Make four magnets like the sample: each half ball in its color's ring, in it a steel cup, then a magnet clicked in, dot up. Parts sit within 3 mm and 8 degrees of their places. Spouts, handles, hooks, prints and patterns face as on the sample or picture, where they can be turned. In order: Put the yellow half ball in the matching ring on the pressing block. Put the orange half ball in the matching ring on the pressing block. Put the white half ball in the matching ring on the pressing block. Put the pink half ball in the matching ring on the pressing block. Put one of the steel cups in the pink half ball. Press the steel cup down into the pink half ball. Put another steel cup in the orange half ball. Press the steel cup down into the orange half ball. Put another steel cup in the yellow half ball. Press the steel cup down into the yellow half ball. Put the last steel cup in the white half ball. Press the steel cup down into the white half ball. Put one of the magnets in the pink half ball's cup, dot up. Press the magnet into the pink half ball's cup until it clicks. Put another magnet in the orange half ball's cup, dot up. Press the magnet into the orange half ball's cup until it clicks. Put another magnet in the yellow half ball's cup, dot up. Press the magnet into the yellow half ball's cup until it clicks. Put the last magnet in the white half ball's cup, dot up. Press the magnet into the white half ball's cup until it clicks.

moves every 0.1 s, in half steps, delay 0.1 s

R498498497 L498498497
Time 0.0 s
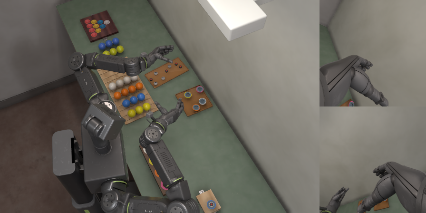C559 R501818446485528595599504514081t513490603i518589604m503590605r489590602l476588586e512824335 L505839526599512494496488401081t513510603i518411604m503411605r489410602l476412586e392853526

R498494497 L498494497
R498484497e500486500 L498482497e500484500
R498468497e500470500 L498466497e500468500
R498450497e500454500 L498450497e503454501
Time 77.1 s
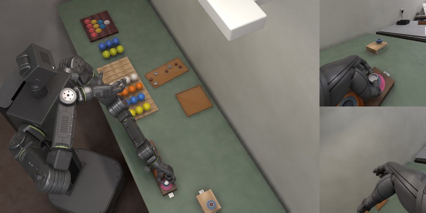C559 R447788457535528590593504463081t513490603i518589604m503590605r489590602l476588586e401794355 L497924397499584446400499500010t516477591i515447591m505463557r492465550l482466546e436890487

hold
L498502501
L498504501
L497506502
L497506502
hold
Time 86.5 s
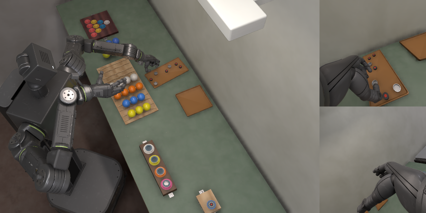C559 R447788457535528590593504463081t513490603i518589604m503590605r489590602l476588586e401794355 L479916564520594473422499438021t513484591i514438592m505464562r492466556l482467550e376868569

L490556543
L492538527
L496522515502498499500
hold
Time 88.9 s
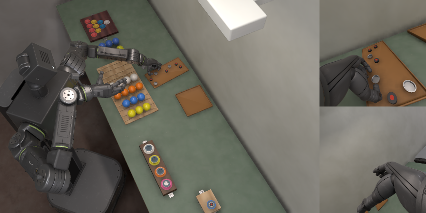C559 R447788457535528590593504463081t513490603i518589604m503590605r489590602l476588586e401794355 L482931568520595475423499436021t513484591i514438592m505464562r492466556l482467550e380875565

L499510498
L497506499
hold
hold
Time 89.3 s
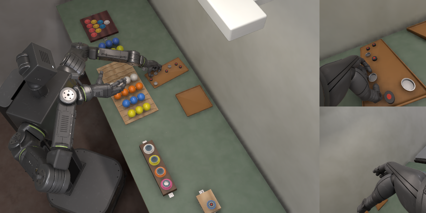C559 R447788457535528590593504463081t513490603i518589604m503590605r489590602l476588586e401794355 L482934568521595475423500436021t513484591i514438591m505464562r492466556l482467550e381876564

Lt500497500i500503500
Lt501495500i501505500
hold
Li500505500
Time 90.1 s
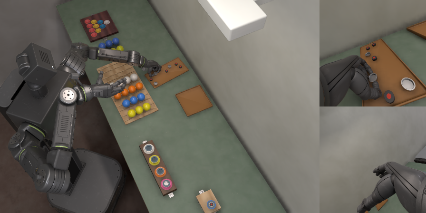C559 R447788457535528590593504463081t513490603i518589604m503590605r489590602l476588586e401794355 L482934568520595475423499436012t515479590i515446591m505464562r492466556l482467550e381876564

Lt500498500i499500500
Li500502499m500500499r500500499l500500499
Lt499498499m500500497r500500497l500500498
Lt500497499i501504499
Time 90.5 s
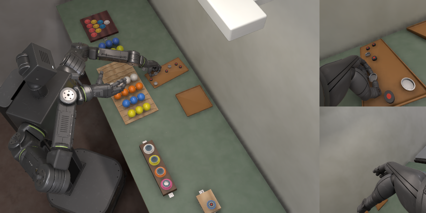C559 R447788457535528590593504463081t513490603i518589604m503590605r489590602l476588586e401794355 L482934568521595475423500436010t515477590i515446591m505464562r492466555l482467550e381876564

Lm500500497l500500498
Lm500500497r500500498l500500498
hold
hold
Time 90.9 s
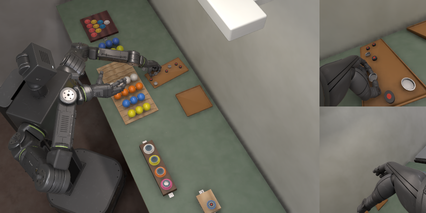C559 R447788457535528590593504463081t513490603i518589604m503590605r489590602l476588586e401794355 L482934568521595475423500436009t515476590i515447591m505464558r492466553l482467547e381876564

L497494499m500499498r500499498l500499498
L497486499
L499466498t499499500
L498442497500502500500i500503499m500500501e496472519
L498410497500506500500l500500501e494454531
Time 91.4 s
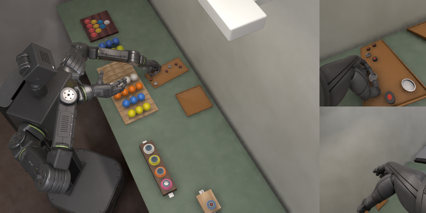C559 R447788457535528590593504463081t513490603i518589604m503590605r489590602l476588586e401794355 L482932568521595475423499436009t515476590i515447592m505463555r492466550l482466545e381876565

L498386489500510500500e495444535
L499384460500514500500r500500501e499452530
L502398424500518500500e507466522
L504432388500522500500e517486510
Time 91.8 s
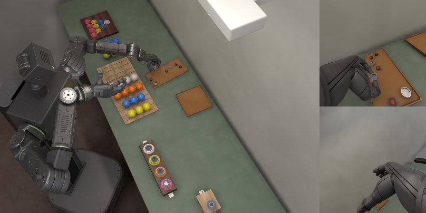C559 R447788457535528590593504463081t513490603i518589604m503590605r489590602l476588586e401794355 L482917566520595474421500439010t514476591i515447592m505463557r492466550l482466546e380868569

L504462364500524500500e529500504
L504486352500524500500t500498499i501504499e540510499
L503496348500524500500i501504498r500499499e551512497
L504498345497526499500l501500499e562512495
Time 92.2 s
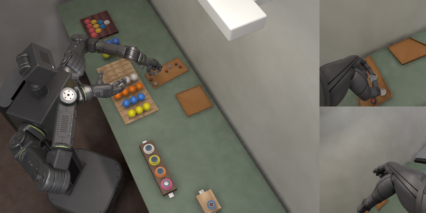C559 R447788457535528590593504463081t513490603i518589604m503590605r489590602l476588586e401794355 L483909547516595473414500449010t514477591i515447592m505463557r492466551l482466546e383867570

L504500345497528499500m500500499e572512492
L504500345497528499500
L504500345500528500500
L504500345500528500500
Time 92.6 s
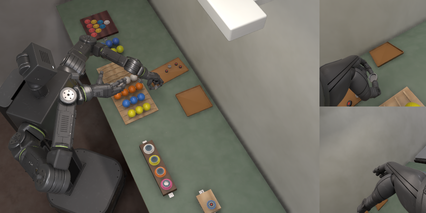C559 R447788457535528590593504463081t513490603i518589604m503590605r489590602l476588586e401794355 L484909526513595470408500460010t514477591i515447592m505463556r492465550l482466545e394870569

L505500344500530500500
L505500344497530499500
L505500344497530499500
L504500342497530499500
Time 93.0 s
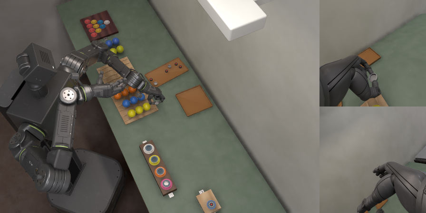C559 R447788457535528590593504463081t513490603i518589604m503590605r489590602l476588586e401794355 L485909499507595469403499476010t514477591i515447592m505463556r492465550l482466545e408876563

L506498341500530500500
L505498340500530500500
L506498341500530500500
L505498340499530498500
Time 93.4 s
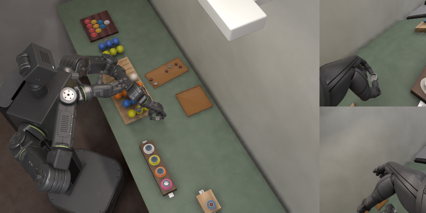C559 R447788457535528590593504463081t513490603i518589604m503590605r489590602l476588586e401794355 L486910474502595468400499491010t514477591i515447592m505463556r492465550l482466545e420886547

L505498340499528498500
L505500340499526498500e557518377
L506500341499526498500
L506500341499524498500
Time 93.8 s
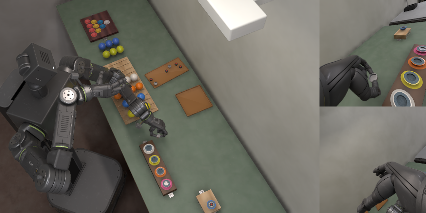C559 R447788457535528590593504463081t513490603i518589604m503590605r489590602l476588586e401794355 L487910450497595468400499506010t514477591i515447592m505463556r492465550l482466545e429892528

L504502342499524498500
L502514354499520498500
L502528371499518498500
L501548405499514498500
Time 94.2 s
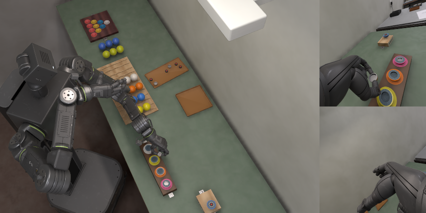C559 R447788457535528590593504463081t513490603i518589604m503590605r489590602l476588586e401794355 L488911425493595469402499519010t514477591i515447592m505463556r492465550l482466545e436892509

L500562442499510498500
L500564471
L499554488500504500500
L498536497
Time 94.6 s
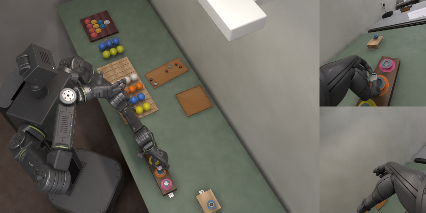C559 R447788457535528590593504463081t513490603i518589604m503590605r489590602l476588586e401794355 L489919413491595469403499525010t514477591i515447592m505463556r492465550l482466545e436892500

Lt501498499i500503499
Lt501499499m500500501
Ll500500501
hold
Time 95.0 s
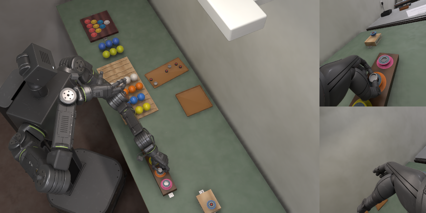C559 R447788457535528590593504463081t513490603i518589604m503590605r489590602l476588586e401794355 L489924413491595469403499526010t515477591i515447592m505463556r492465550l482466545e435893499

Lr500501501
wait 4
L499498503
hold
hold
hold
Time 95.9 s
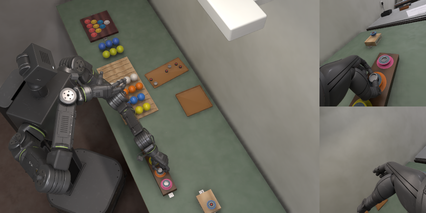C559 R447788457535528590593504463081t513490603i518589604m503590605r489590602l476588586e401794355 L489924413491595469403499526010t515477590i515447592m505463557r492466551l482466546e435893499

L500502500
L500504500
L498506501
L498506501
L498506501
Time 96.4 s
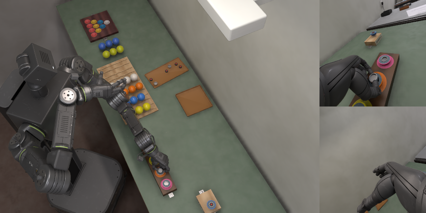C559 R447788457535528590593504463081t513490603i518589604m503590605r489590602l476588586e401794355 L489925413491595469403499526010t515477590i515447592m505463557r492466551l482466546e435893499

hold
hold
hold
Lt499499499
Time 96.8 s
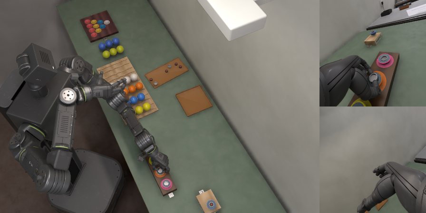C559 R447788457535528590593504463081t513490603i518589604m503590605r489590602l476588586e401794355 L489926413491595469403499526010t515477590i515447592m505463557r492466551l482466546e434893499

hold
hold
hold
L497498502i500502499
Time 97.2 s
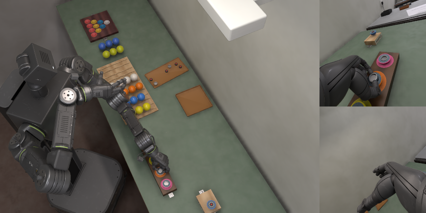C559 R447788457535528590593504463081t513490603i518589604m503590605r489590602l476588586e401794355 L489926413491595469403499526010t515477590i515447592m505463557r492466551l482466546e434893499

Li500501500
Lt500501500i500499500
Lt500502500i500499500
Lt500503500i500498500
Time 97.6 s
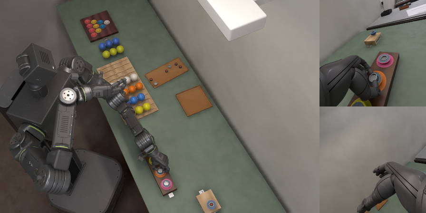C559 R447788457535528590593504463081t513490603i518589604m503590605r489590602l476588586e401794355 L489926413491595469403499526011t515477590i515446592m505463557r492466551l482466546e434893499

Lt500503500i500498500
Lt500503500i500497500
Lt500501500
L498498501
L498488501
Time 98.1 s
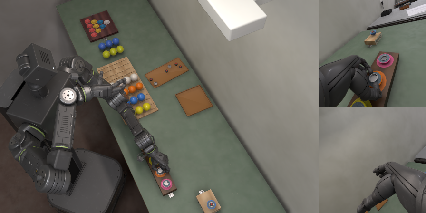C559 R447788457535528590593504463081t513490603i518589604m503590605r489590602l476588586e401794355 L489926413491595469403499526016t515481590i515443592m505463557r492466551l482466546e434893499

L498480501
Li500499500m500500502r500500502l500500501
L498488501m500501504l500501502
Lm500501504l500501502
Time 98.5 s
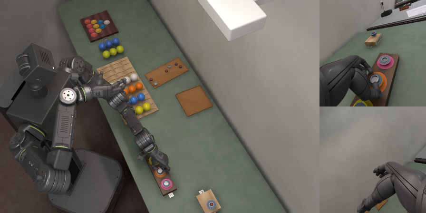C559 R447788457535528590593504463081t513490603i518589604m503590605r489590602l476588586e401794355 L489923413491595469403499526016t515480590i515442592m505463558r492466552l482466547e435893499

Lm500500503r500500502l500501502
Lm500500502
Ll500500501
Lt500497501i500503500m500500501r500500502l500500501
Lt500492501i500505500
Lt500489500i500505500
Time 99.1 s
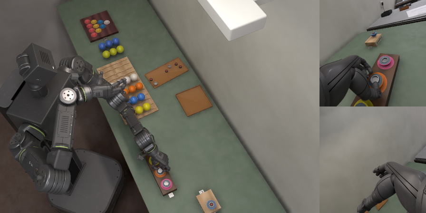C559 R447788457535528590593504463081t513490603i518589604m503590605r489590602l476588586e401794355 L489923413491595469403499526014t515479591i515443592m505464562r492466555l482467549e435893499

Li501505500
Lt500500499i501505500
Li501505500
Lt500502500
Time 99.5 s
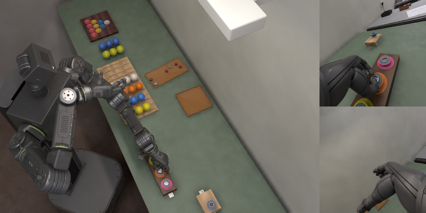C559 R447788457535528590593504463081t513490603i518589604m503590605r489590602l476588586e401794355 L489923413491595469403499526003t515471590i515449592m505464562r492466556l482467550e435893499

Lt500499500
hold
Lt500498499i500503498m500500499r500500499
Lt500498500i499500500m500500501r499500500
L497504499i500501499m499500500
L497510499t500497499i500502499m500500498r500500498l501500499
L497514499t500499500i500499500m500499500r500501500l501500500
